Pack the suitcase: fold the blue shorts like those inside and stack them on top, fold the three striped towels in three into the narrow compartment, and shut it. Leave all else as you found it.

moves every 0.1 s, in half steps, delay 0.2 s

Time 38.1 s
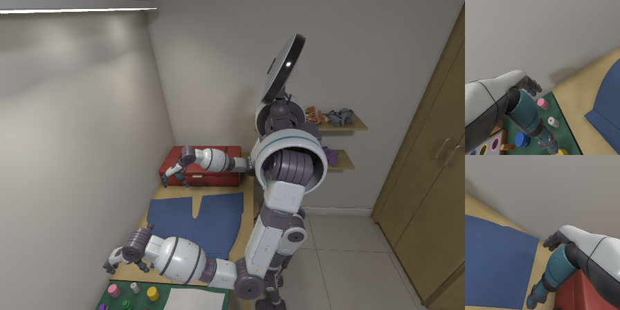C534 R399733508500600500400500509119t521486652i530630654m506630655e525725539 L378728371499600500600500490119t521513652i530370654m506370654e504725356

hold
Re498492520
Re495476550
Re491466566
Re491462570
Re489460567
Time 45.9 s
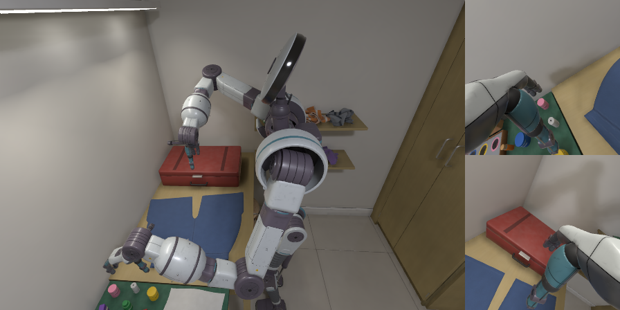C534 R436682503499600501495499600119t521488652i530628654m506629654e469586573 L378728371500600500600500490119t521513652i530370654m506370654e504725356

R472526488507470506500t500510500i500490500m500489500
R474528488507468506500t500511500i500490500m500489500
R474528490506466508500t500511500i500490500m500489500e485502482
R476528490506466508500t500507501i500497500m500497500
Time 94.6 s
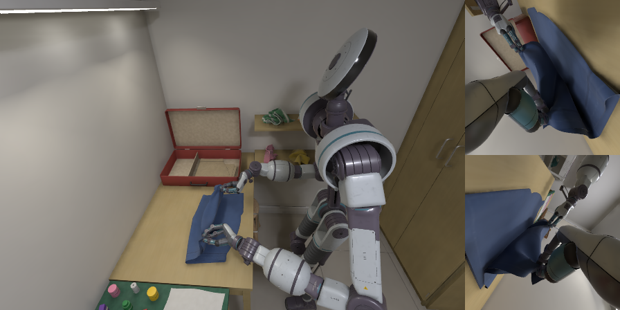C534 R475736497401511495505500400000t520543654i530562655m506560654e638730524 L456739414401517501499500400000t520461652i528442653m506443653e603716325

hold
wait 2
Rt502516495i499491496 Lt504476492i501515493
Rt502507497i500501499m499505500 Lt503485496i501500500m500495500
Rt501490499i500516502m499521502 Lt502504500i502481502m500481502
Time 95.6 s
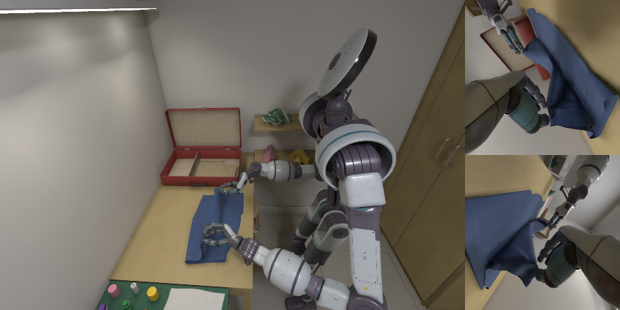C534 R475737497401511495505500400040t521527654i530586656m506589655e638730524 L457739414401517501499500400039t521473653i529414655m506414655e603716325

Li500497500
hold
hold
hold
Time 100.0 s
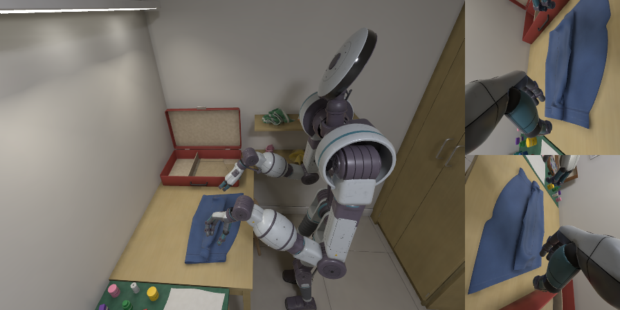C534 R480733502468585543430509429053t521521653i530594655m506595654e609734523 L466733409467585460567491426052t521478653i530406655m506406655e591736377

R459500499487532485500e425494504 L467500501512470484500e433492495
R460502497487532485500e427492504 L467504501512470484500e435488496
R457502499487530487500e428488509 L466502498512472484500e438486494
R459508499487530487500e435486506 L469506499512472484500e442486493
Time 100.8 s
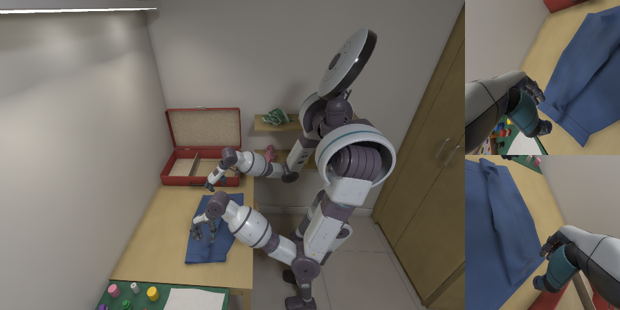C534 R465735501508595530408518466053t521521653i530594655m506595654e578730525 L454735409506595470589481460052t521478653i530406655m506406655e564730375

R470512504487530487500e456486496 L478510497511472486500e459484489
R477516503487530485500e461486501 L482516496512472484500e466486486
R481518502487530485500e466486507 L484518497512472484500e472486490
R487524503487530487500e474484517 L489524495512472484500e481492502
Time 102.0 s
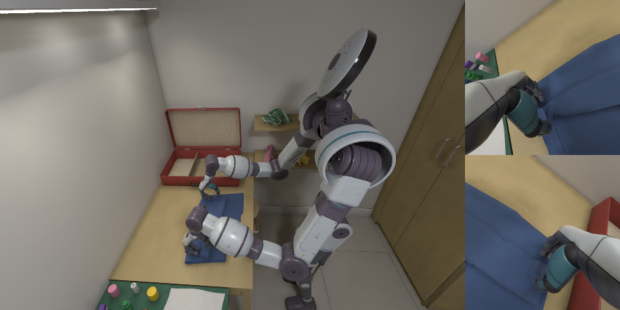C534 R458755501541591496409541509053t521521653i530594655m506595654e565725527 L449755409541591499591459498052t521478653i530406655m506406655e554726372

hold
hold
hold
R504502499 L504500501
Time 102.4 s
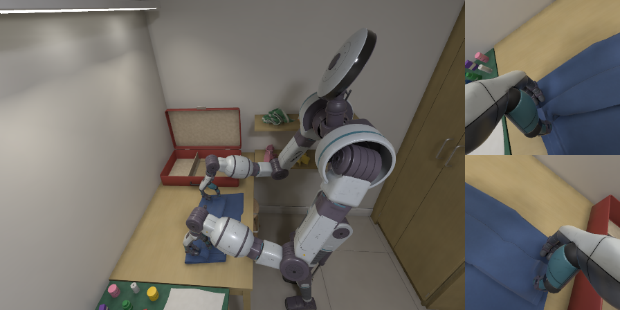C534 R458755501541591496409541509053t521521653i530594655m506595654e566725527 L449755409540591499591459498052t521478653i530406655m506406655e554726372

R511502498 L510500500
R517502496 L517502498
R520500494 L521500497
R523502497 L523500497
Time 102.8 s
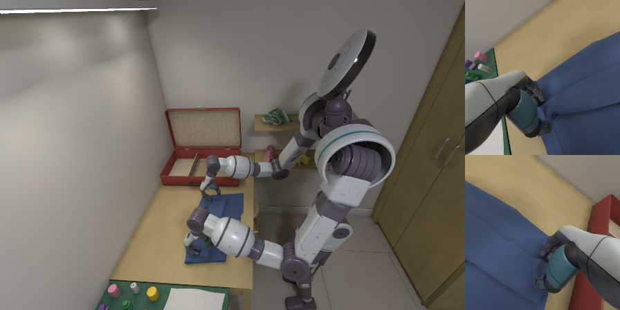C534 R459755501541591496409541509053t521521653i530594655m506595654e567725527 L450755409540591499591460498052t521478653i530406655m506406655e555727372

R525500497 L523500497
R527500498 L525502497
R525500497 L523500497
R523500499 L521500499
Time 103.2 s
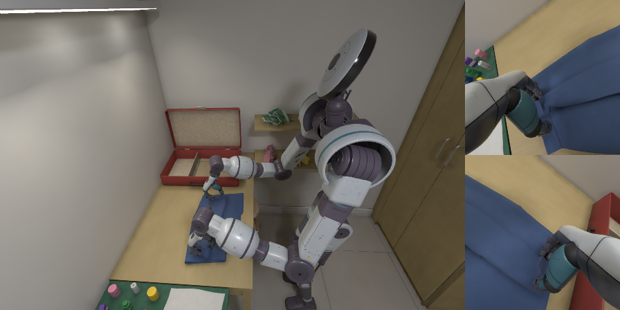C534 R465756500540591496409541509053t521521653i530594655m506595654e572727528 L456755408540592499592460498052t521478653i530406655m506406655e560728370

R521502499 L519500498
R515502499 L515500499
R508500500 L509498498
R504500499 L504500499
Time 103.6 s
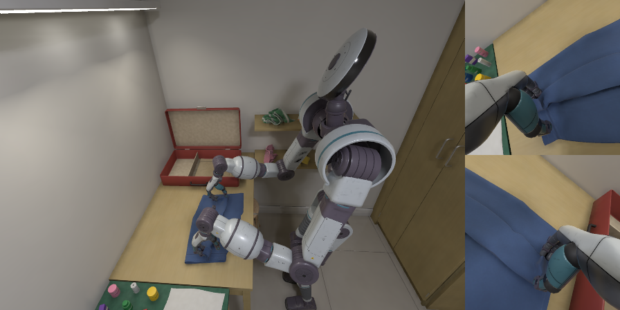C534 R469756499540591496409541509053t521521653i530594655m506595654e576728528 L460755408540592499592460498052t521478653i530406655m506406655e564729369

hold
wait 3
L498500500t500497500i500502500m500502500
L496500501t500494500i500505500m500506500
L496500501i500505500
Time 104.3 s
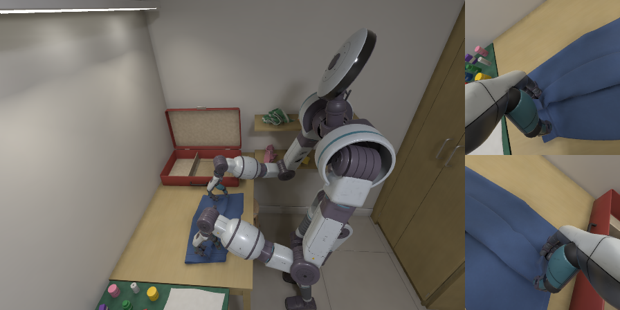C534 R470756499541591496409541509053t521521653i530594655m506595654e576729528 L461755408540591499591460498052t521478653i530406655m506406655e564729369

L496502499t500495500i500505500m500506500
L496500499t500496500i500505500m500506500
L496500501t500496500i500505500m500506500
L494500501t500496500i500505500m500506500
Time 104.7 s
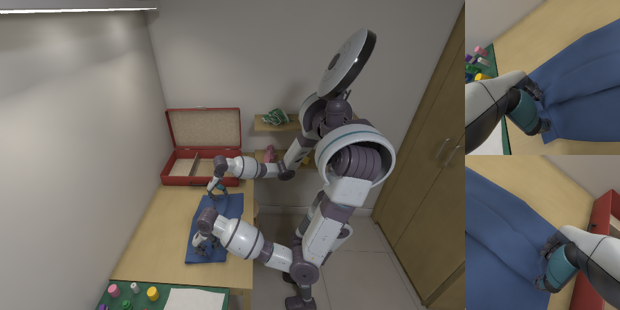C534 R470756499541591496409541509053t521521653i530594655m506595654e576729528 L460755408541591499591459498039t521472653i530412655m506413655e563729369

Lt500496500i500505500m500506500
L496500499t500496500i500505500m500506500
L496502499t500495500i500505500m500506500
L494500501t500495500i500506500m500506500
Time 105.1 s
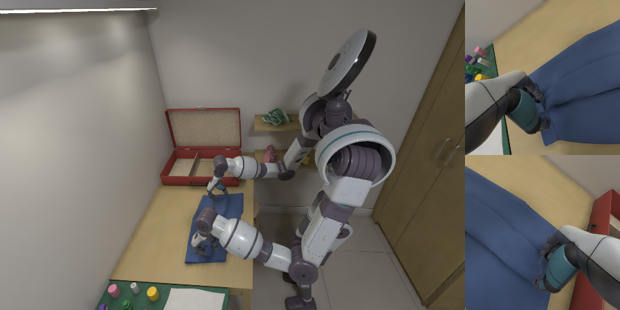C534 R470756499541591496409541509053t521521653i530594655m506595654e576729528 L459755408541591499591459498028t522468653i530418655m506420655e562729369

L496500501t500495500i500506500m500506500
L496500501t500495500i500506500m500506500
L496502499t500495500i500506500m500506500
L496500499t500495500i500506500m500506499
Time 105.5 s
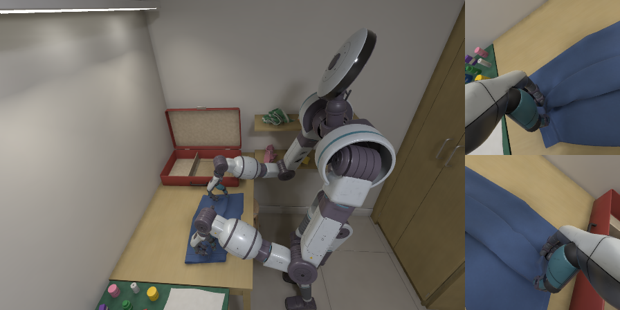C534 R470756499541591496409541509053t521521653i530594655m506595654e576729528 L458755408540591499591459498017t522463653i530424655m506427655e562729369

L496500499t500495500i500506500m500506499
L496500501t499495500i500506500m500506500
L496502501t499494500i500507500m500505500
L496502501t500494500i500507499m500504500
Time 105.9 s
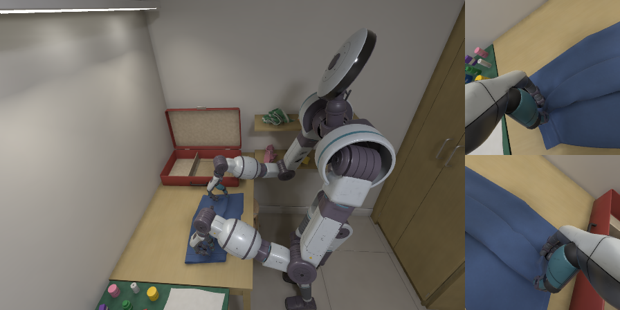C534 R470756499541591496409541509053t521521653i530594655m506595654e576729528 L457756408540591499591459498003t522456654i530432655m506434655e561729370

L496500499t500493499m500503499
Lt501491497i500507497m500504498
Lt502480493i499514494m500507496
Lt503470489i499521492m501510495
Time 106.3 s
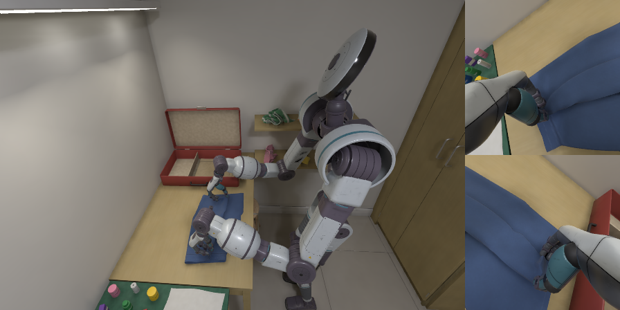C534 R470756499541591496409541509053t521521653i530594655m506595654e576729528 L456756408540591499591459498000t521455655i530435656m506437656e560728370

Lt503468488i499523491m501511495
hold
hold
Lt505467487
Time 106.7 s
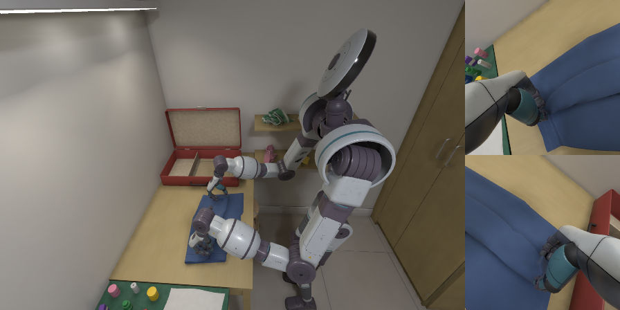C534 R470756499541591496409541509053t521521653i530594655m506595654e576729528 L456756408540591499591460498000t519455654i526436655m505440655e560728370

R502500500 Li503522491
R506500499 L502496500502500502500
R511500498 L504492501500500508500
R515500499 L506490499501498513500
R519500498 L509488498500498516500
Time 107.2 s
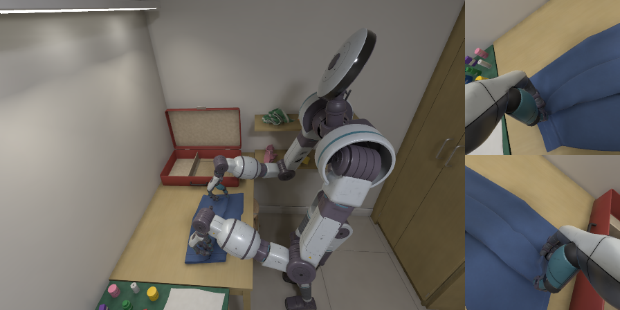C534 R471756499541591496409541509053t521521653i530594655m506595654e578729528 L456755408539592499592461497000t520455654i528436655m505440655e562729369

R523500497 L511486498500500518500
R525498497 L513486499500500520500
R525500497 L513488499501500521500
R525500497 L513490499501500521500
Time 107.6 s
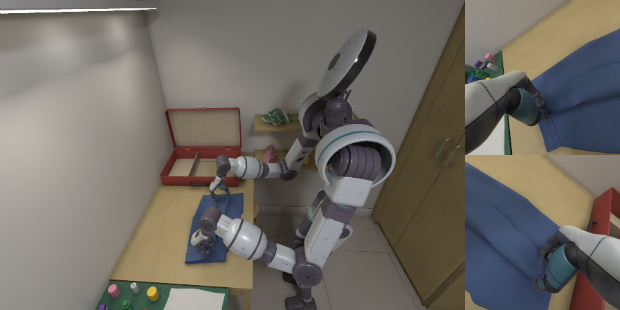C534 R475755499540591496409541509053t521521653i530594655m506595654e582730529 L458753407527596499596473498000t521455654i529436655m505440655e570731367

R525500499 L513492499500500520500
R525500499 L513492499500500520500
R525500497 L515494499501500521500
R523500497 L515496499501500521500
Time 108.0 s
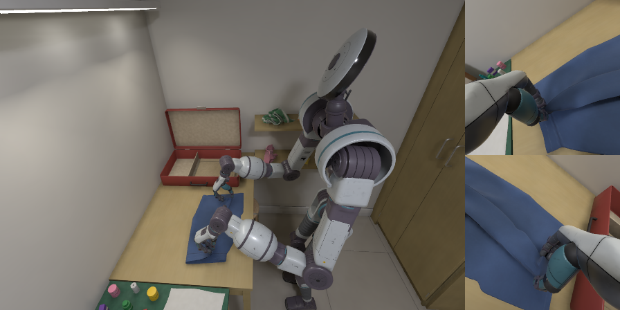C534 R480755498540591496409541509053t521521653i530594655m506595654e585730529 L459751407513599500599487498000t521455654i529436655m505440655e577732365

R523502497 L515498499500500518500
R519500498 L513498499500500516500
R515500499 L508498500501500513500
R508500500 L506500499500500508500
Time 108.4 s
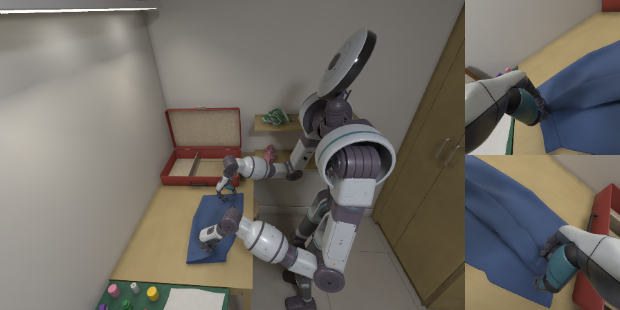C534 R485755498540591496409541509053t521521653i530594655m506595654e590731530 L462749407498600500600502498000t521455654i529436655m505440655e588733363

R504502499 L502500498499500504500
hold
L500500500
R500500500m500499500
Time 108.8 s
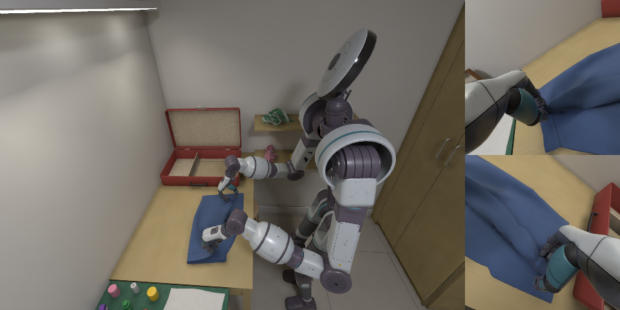C534 R487756498541591496409541509053t521521653i530594655m506595654e592731530 L463749407491600500600509497000t521455654i529435655m505440655e593733362

R502500500
R506500499 L502502500501500506500
R513500499 L504502501500500510500
R519500498 L508502500500500516500
R525498497 L508502500501500523500
